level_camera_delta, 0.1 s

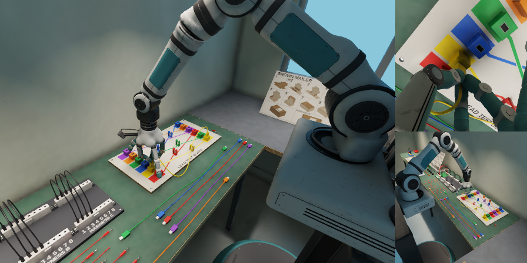R -149 533 617, 0 100 0, 71 0 70, 1, tips 0 -6 144, 101 -33 138, 6 5 143, -6 10 145, -100 -33 139. Base. Camera 1367, 4 54 84, 100 -7 0

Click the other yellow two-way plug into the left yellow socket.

R502512499500500500499t500502499i503499498m499502501r502496498l496499497
